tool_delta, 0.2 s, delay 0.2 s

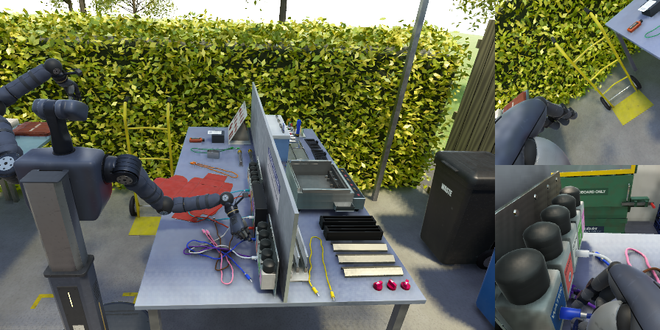R 57 1010 1229, 64 77 -5, -9 0 -100, 0, tips 9 42 122, 15 64 126, 6 45 63, -10 43 56, -22 42 51. L -869 492 1628, 0 100 0, 6 0 -100, 96, tips 15 12 123, 21 -106 124, 4 -106 125, -13 -107 122, -28 -104 102. Base. Camera 1081, 2 45 89, 100 -4 0

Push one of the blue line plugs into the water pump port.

R499507501507500491504t500495501i500504500m500500500r500500500l501499501 L502500500500500500500 B500500500
